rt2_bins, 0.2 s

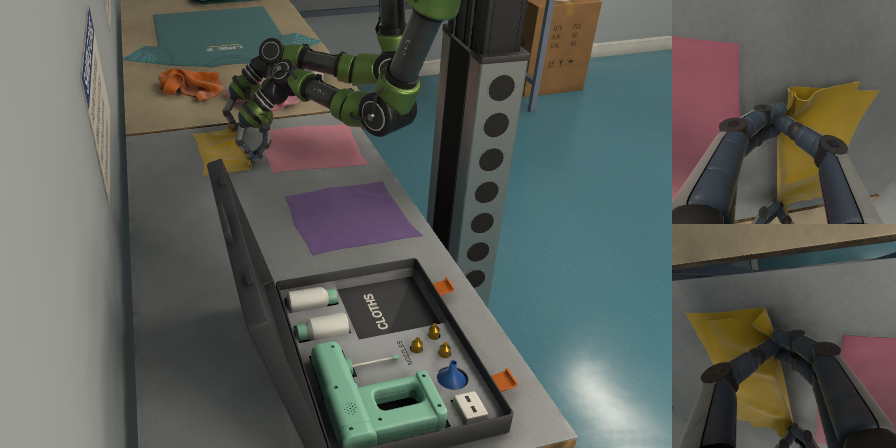R 446 -358 26, 19 1 -98, -98 -7 -19, 0, tips 0 -14 143, 12 -5 144, -12 -4 144. L 439 -172 26, 19 1 -98, 98 6 19, 0, tips 0 -2 142, 12 -5 148, -12 -10 143. Base. Camera 563 1454 884, -18 -81 -56, -98 22 0

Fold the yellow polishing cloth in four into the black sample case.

0 128 128 128 128 128 128 236 128 114 133 128 147 132 128 149 133 128 128 128 128 128 128 238 128 150 135 128 107 134 128 118 131 128 128 128
